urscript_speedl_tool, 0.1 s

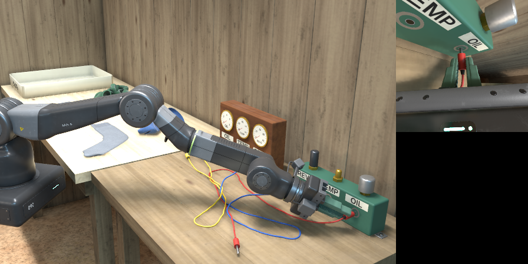R 366 564 979, 91 38 -18, 27 -86 -43, 13. Base. Camera 1474, 0 34 94, 100 0 0

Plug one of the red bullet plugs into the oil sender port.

speedl(in_tool([0.021, -0.011, 0.029, 0.00, 0.00, 0.00]), a=5)
rq_move(255)
set_base([0.000, 0.000, 0.01])
